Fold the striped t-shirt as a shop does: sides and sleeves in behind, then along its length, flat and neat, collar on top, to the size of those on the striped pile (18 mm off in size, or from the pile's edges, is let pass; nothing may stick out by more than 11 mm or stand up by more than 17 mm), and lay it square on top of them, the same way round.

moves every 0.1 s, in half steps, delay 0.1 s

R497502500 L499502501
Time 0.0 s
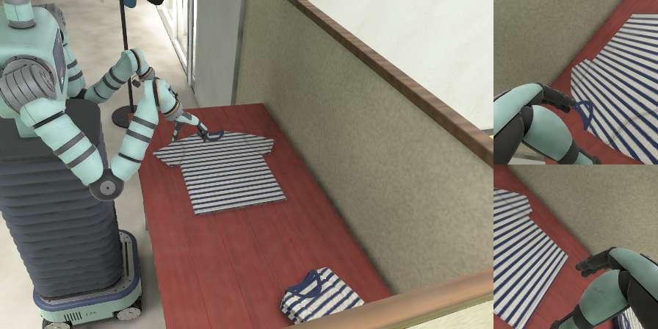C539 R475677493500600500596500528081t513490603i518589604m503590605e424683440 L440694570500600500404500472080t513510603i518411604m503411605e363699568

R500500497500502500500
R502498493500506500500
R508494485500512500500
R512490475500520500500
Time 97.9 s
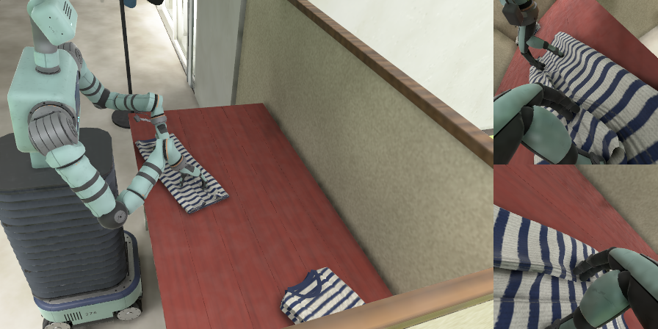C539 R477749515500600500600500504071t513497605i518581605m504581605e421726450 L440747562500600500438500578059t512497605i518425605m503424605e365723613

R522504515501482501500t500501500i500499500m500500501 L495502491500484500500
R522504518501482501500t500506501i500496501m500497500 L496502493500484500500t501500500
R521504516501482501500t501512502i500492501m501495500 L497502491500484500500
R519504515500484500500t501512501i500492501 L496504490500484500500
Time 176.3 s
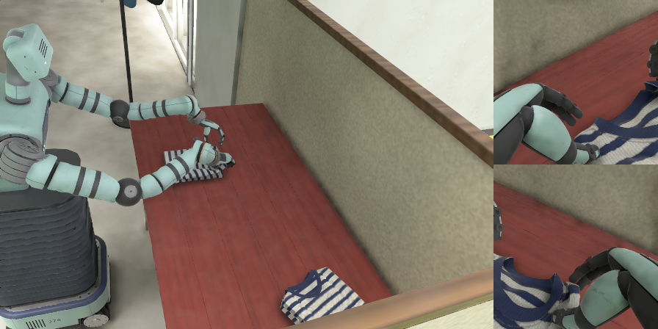C539 R504741539495590543596492528037t513514605i517564605m503564606e430713463 L493740573517591462404506471037t513486605i518436606m503436605e391718586

R514500506503500492500 L499490501504500496500
R515498505503500489500 L499488501
R513496505503500489500 L497486503504500499500
R510496505503500489500 L497482503504500499500
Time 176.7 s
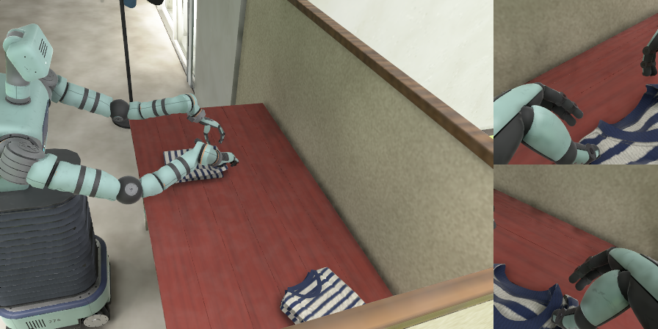C539 R508741541502589545595484528037t513514605i517564605m503564606e430713465 L493737574519591464404508472037t513486605i518436606m503436605e391718586

R508496503503500489500 L496480501503500497500
R504496502503500489500 L493480504504500496500
R503490500500500492500 L485478511507500499500
R501484499499502493500 L473472518511498500500
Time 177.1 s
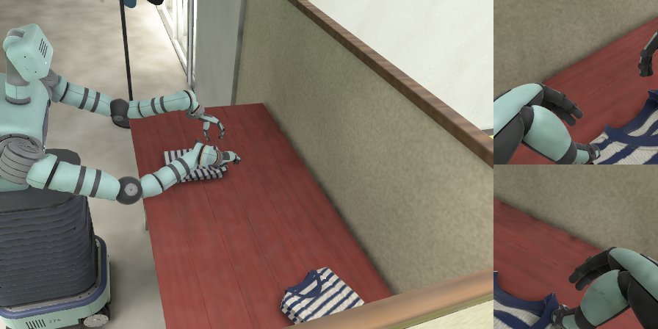C539 R510739542509588546593476528037t513514605i517564605m503564606e429713465 L492733575520592467405511472037t513486605i518436606m503436605e391718587

R501476499497502494500 L455468525513498499500
R500470497496502496500 L444468531511500500500
R499468496494500497500 L442472529513500502500
R497472494492498497500 L447480522513500502500
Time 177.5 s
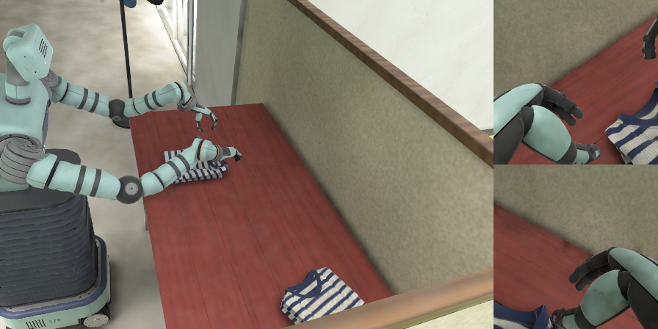C539 R511734541513589544592473527037t513514605i517564605m503564606e430712465 L483726581521595476405514472037t513486605i518436606m503436605e387722592

R492476488487494498500 L451486518511500503500
R486478483484492498500 L454488515511502503500
R480478475482492498500 L457488513511502503500
R474478469482492498500 L459490511511502503500
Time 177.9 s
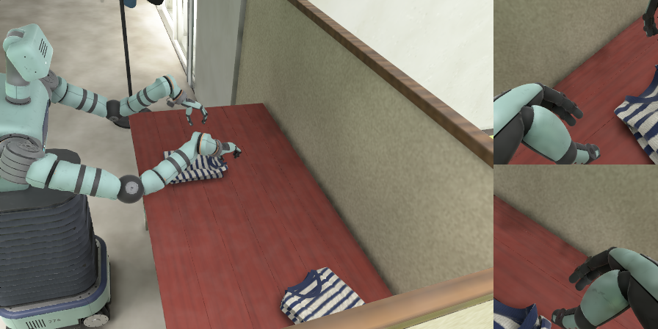C539 R509728538513593535591475534037t513514605i517564605m503564606e432709463 L472722585520597485405515474037t513486605i518436606m503436605e382725596

R467480462482492498500 L459492509510502505500
R462482456483492499500 L459494509511502506500
R456482450483492499500 L460494507511504503500
R452482446483492499500 L463494504511502503500
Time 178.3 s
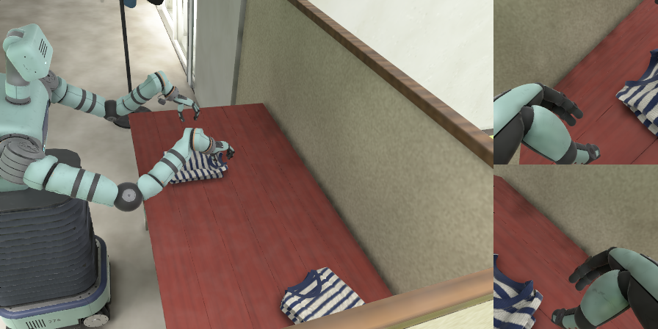C539 R501724529512597523588479543037t513514605i517564605m503564606e432709454 L463720588517598493404515477037t513486605i518436606m503436605e379728599

R451486445483492499500 L466496502511502503500
R454488448484494501500 L470498500508502503500
R460490458487494501500 L476500498506502503500
R469494466490496501500 L482500498506502503500
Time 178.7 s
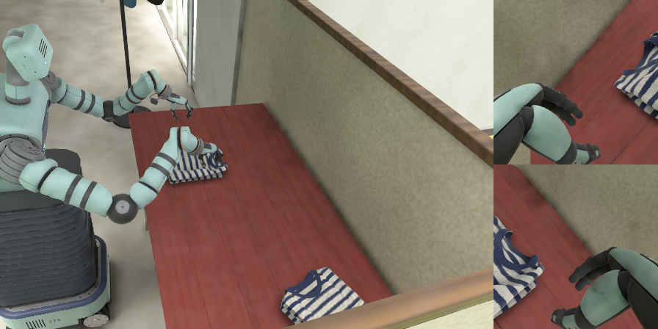C539 R491720517513599512585483549037t513514605i517564605m503564606e431710443 L456719588515599500403515479037t513486605i518436606m503436605e376730601

R478498477493498501500 L487500498504500502500
R486500485 L492500497503500500500
R493500493 L496502498
hold
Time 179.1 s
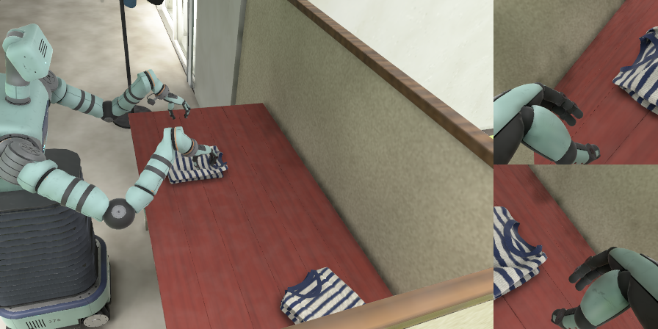C539 R487720512512599508585486551037t513514605i517564605m503564606e430710437 L454719588514599503403515480037t513486605i518436606m503436605e375730601

R497500500
hold
Rt500498500i500502500m500503500
R497502503t500492500i500508500m500508500 L497500500
R496502507500504500500t500487500i500513500m500513500 L496502501
R491502511500508500500t500483500i500516500m500516500 L493502504
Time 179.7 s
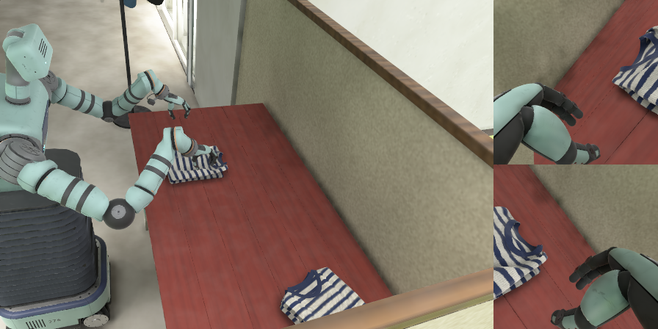C539 R487720512512599508585486551043t513512605i517567605m503567606e430709437 L454719588514599503403514480037t513486605i518436606m503436605e375730601

R488502517499510501500t500482499i500514500m500517500 L489502505
R485504522500516503500i500509499m500513499 L487502507500502497500
R484506526500520503500i500506498 L486502508
R479506530500522503500 L483504511
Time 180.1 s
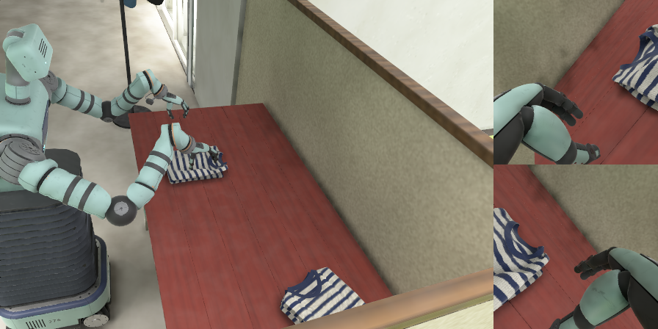C539 R485720516511599506589487544081t512492604i518586605m503587606e431710441 L452720589515599503403515481037t513486605i518436606m503436605e373731602

R478508535500526503500 L480506513501502499500
R476510536500528503500 L480506513
R476510536500528503500e504496548 L480504513500502497500
R478512535500528503500 L478504512
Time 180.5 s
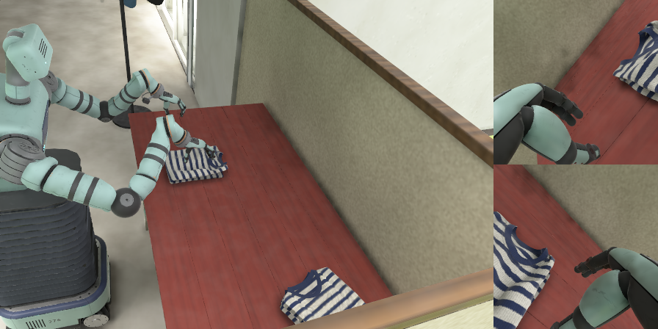C539 R480722523510599504596489526081t513490603i517585605m503590605e432710450 L449721592516599503403516482037t513486605i518436606m503436605e369733604

R481512532500528503500 L478506512501504499500
R481512529500528506500 L480506513
R482516528500528506500 L481504512499502499500
R484516526500528503500 L481504512500502497500
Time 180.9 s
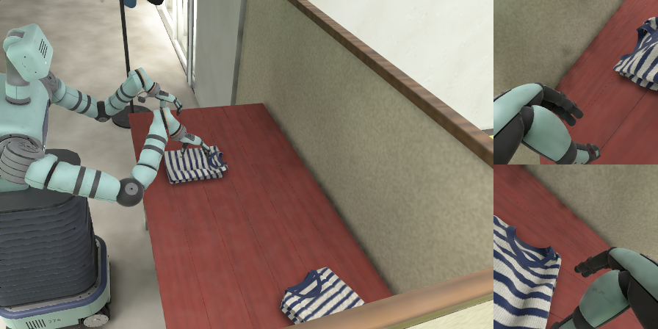C539 R476724531507600502600492504081t513490603i517586605m503590605e431710461 L444722595518598503403518484037t513486605i518436606m503436605e365735606

R484516524500528503500 L481506512500502497500
R485516522500530503500 L481506512
R487518518500530503500 L481506512501502499500
R488518517500528503500 L481506512
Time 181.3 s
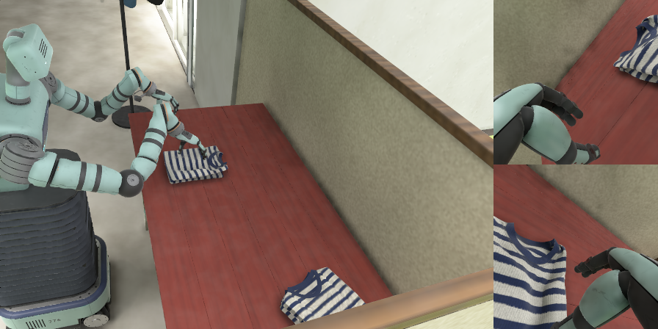C539 R473728536505600501598495481081t513490603i517586605m503590605e429711473 L441722598520598502403520486037t513486605i518436606m503436605e360737608

R490518515500528503500e490490536 L483504511500502497500
R491518511501528504500e498480527 L483506511500504497500
R493518507500528506500e498480524 L481506512
R496518504500526503500e499480523 L483506511500502497500
